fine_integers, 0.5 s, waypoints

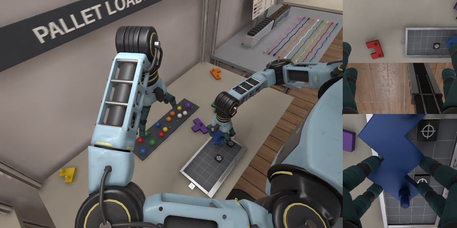R 347 -63 951, -1 -1 -100, -100 -1 1, 44, tips 20 -29 130, 19 31 131, -19 30 131, -19 -31 131. L 442 196 1263, 0 0 -100, 0 -100 0, 112, tips 19 66 131, 19 -66 131, -19 -66 131, -19 66 131. Base. Camera 157 377 1651, 49 -42 -76, -72 -69 -8
34728,-6332,95052,22226,-22051,19,4379,2025,-2942,12986,1857,3057,13083,-1857,3035,13076,-1857,-3066,13050,44233,19561,126277,-31400,7,17,11170,1857,6612,13104,1857,-6610,13103,-1857,-6609,13103,-1857,6615,13101,0,0,0

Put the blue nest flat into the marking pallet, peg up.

31841,8225,94052,28753,-12421,-49,2981,1888,-396,12139,1857,-957,11337,-1857,-948,11337,-1857,886,11336,44095,19705,126277,-31414,15,-4,11170,1857,6611,13104,1857,-6610,13103,-1857,-6609,13103,-1857,6615,13101,-1,1,1
